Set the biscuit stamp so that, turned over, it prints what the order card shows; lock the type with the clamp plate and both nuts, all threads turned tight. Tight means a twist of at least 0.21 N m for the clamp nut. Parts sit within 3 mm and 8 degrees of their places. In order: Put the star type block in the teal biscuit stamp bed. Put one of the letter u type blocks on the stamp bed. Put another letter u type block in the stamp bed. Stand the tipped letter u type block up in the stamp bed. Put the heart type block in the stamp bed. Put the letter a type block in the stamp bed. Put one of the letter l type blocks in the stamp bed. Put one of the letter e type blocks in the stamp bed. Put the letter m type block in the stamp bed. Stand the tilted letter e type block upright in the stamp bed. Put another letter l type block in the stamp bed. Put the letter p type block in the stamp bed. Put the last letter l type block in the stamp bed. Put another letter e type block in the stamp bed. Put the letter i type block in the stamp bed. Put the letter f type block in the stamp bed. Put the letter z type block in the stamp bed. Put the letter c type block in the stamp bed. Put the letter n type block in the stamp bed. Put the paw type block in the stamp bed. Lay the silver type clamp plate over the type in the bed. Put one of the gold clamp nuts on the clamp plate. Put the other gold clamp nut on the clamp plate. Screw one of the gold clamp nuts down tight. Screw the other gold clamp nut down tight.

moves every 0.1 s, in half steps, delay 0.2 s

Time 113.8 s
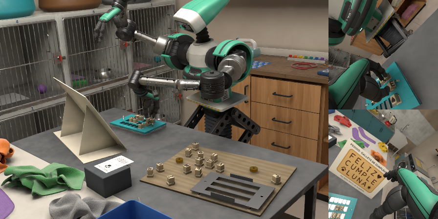C519 R433566699499600500418499443096t515488623i521606624m504606625r487607622l472604602e442568780 L472654677476595520437500422021t515470623i523434625m507435625r490460565l479461558e539606622

L505510497522498528500t499508502r500500502l500500502
L502504500512498514500l500500501
L500502500503500505500
hold
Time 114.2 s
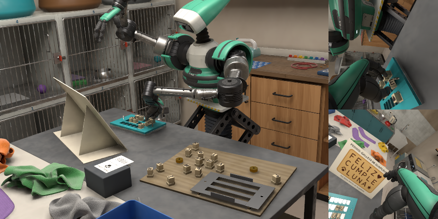C519 R433565699499600500418499443096t515488623i521606624m504606625r487607622l472604602e442568780 L473656676452579538439501421025t515473624i524433626m506433625r490460566l479461559e556614617

hold
L500502502
L499512504502500500500
L496524507504500499500
L494530508
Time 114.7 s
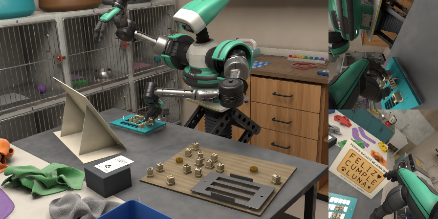C519 R433566699499600500418499443096t515488623i521606624m504606625r487607622l472604602e442568780 L473657677452579538439500421026t515474624i524433626m506433625r490460566l479461560e556614617

L495526505t500499500i500501500m500501500
L497516503
L499510502t500497500i500504500m500503500
Lt500495500i500506500m500505500
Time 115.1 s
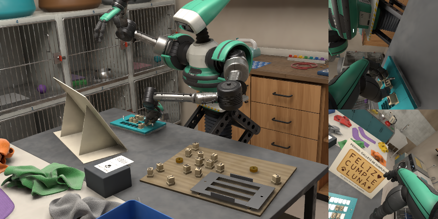C519 R433566699499600500418499443096t515488623i521606624m504606625r487607622l472604602e442568780 L472661678452579539439502421025t515473624i524433626m506433625r490460566l479461560e555617617

Lt500495500i500506500
Lt500496500i500505500m500504500
Lt500496499i500502499m500501499
Lt501489497i499505498m500503498r500499498l500500498
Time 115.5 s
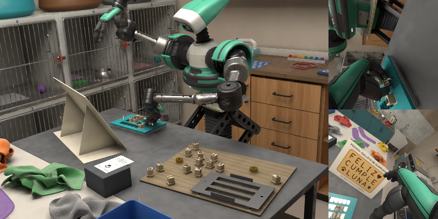C519 R433565699499600500418499443096t515488623i521606624m504606625r487607622l472604602e442568780 L471662678452578539439502421018t515470625i524438626m506438625r490460566l479461560e555617618

Lt502483494i499507497m500506497r500500497l501500497
Lt502483494i499508497r500500497
Lt502483494i499509497m500508497r500500497l501499497
L500494500r500500497
